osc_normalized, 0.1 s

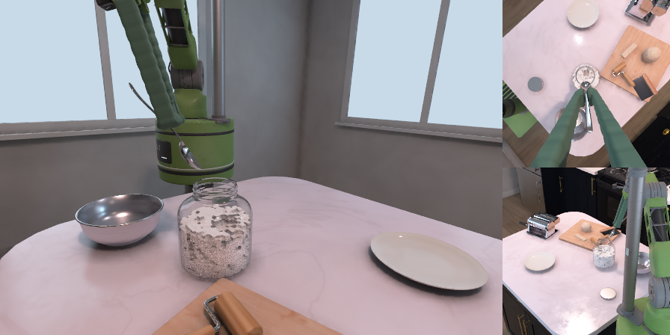R 438 623 286, -22 17 -96, 59 81 0, 6. Camera 643 1084 324, -63 -73 -26, -76 65 2

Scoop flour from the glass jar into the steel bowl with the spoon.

[-0.030, 0.019, -0.063, 0.000, 0.000, 0.000, 1.00]
